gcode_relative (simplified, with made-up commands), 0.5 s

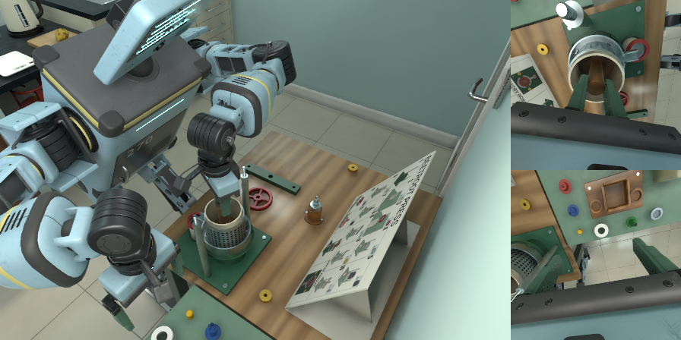R 503 -346 993, 0 0 -100, 0 -100 0, 110. L 452 -98 958, 1 0 -100, -90 43 -1, 25. Base. Camera 830 -473 1578, -43 58 -69, 82 58 -3

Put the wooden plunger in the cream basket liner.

T2 G91 G1 X-0.4 Y0.0 Z-2.8 A0.2 B0.4 C0.0 S47.9
